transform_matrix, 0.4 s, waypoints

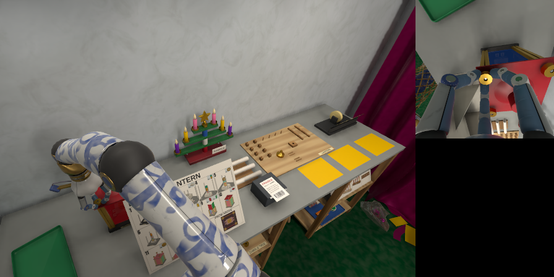R 569 282 201, -1 0 -100, 78 -63 -1, 19, tips 0 -16 146, 17 10 147, -15 8 147. Base. Camera 16 113 857, 68 -34 -65, -45 -89 0
matrix: 0.626 0.780 -0.006 0.569 0.780 -0.626 0.004 0.282 -0.001 -0.007 -1.000 0.201; gripper: 0.019; thumb: 0.000 -0.016 0.146; index: 0.017 0.010 0.147; middle: -0.015 0.008 0.147
base: 0.000 0.000 0.000

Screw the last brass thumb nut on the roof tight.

matrix: 0.998 -0.060 -0.011 0.569 -0.060 -0.998 -0.001 0.283 -0.011 0.001 -1.000 0.201; gripper: 0.004; thumb: 0.000 -0.006 0.142; index: 0.001 0.003 0.139; middle: -0.002 0.002 0.140
